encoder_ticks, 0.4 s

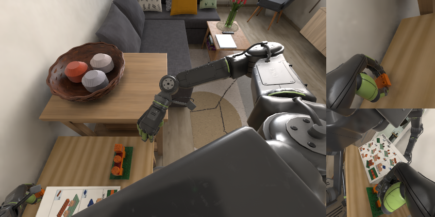R joints 75 50 -103 117 129 -49 -79, 254 -61 927, -21 26 -94, -48 82 33, 0, tips 21 44 80, 17 48 125, 6 43 74, -10 40 67, -22 39 60. L joints 33 84 -93 108 -5 -40 116, 306 466 748, -1 0 -100, -90 -44 1, 26, tips 15 -24 124, 23 -65 125, 6 -65 125, -10 -40 61, -21 -40 55. Torso joints 470. Base. Head -26 58. Camera 84 -29 1424, 48 -23 -85, -44 -90 0
2903,2613,878,3384,3512,1491,1146,0,21,44,80,17,48,125,6,43,74,-10,40,67,-22,39,60,2423,3004,993,3277,1995,1595,3370,26,15,-24,124,23,-65,125,6,-65,125,-10,-40,61,-21,-40,55,470,0,0,2048,1753,2706

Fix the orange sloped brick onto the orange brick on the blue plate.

2903,2613,878,3384,3512,1491,1146,0,21,44,81,17,47,125,6,43,74,-10,40,66,-22,39,60,2432,3005,997,3281,2009,1608,3338,12,17,-48,116,22,-52,121,5,-54,121,-10,-41,57,-21,-41,52,470,0,0,2048,1754,2706
